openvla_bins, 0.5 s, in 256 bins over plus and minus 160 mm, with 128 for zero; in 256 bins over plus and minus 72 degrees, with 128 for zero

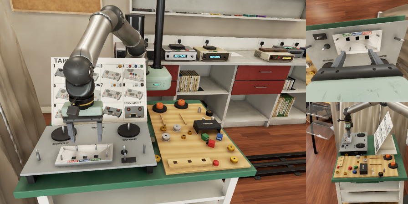R -213 114 638, -5 89 45, -99 2 -16, 71. Base. Camera 509, 5 -89 -45

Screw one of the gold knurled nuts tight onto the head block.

191 102 169 128 128 128 165 128 128 128
